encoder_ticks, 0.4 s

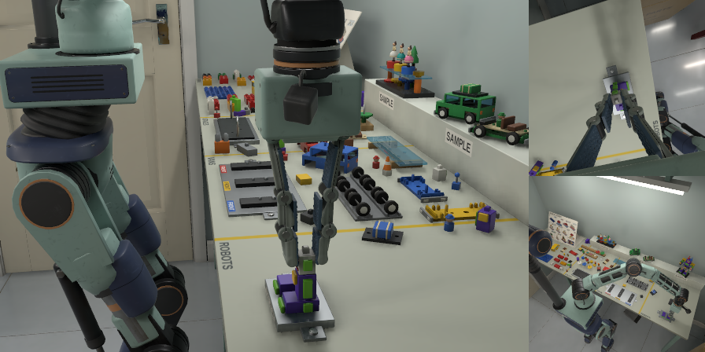R joints 46 64 -36 66 37 61 6, 300 -568 87, 0 0 -100, -100 0 0, 18. Torso joints 403. Base. Camera 183 -1118 349, 13 94 -32, 99 -14 -1
2575,2772,1642,2802,2469,2743,2115,18,403,0,0,2048

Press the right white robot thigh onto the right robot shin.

2574,2767,1644,2810,2467,2739,2109,33,402,0,0,2048
